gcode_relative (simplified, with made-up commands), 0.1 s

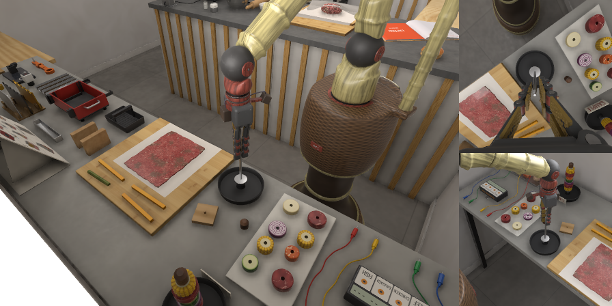R 626 0 182, 1 0 -100, 30 95 1, 17. Base. Camera 1024 493 759, -43 -59 -68, -78 62 -4

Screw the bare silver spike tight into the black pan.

G91 G1 X-0.4 Y1.1 Z0.0 A0.0 B0.0 C12.8 S16.8
